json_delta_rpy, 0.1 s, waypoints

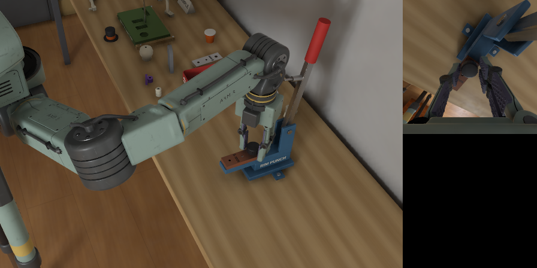R 600 -337 84, 0 0 -100, 37 -93 0, 36. Base. Camera -2 -875 927, 45 54 -71, 78 -63 1

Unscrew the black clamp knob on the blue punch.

{"arm": {"position": {"x": 0.0, "y": 0.3, "z": 0.8}, "rotation": {"roll": 0.0, "pitch": 0.0, "yaw": 2.2}, "grip": 0.18}, "base": {"forward": 0.5, "left": 0.2, "turn_left": 0.0}}
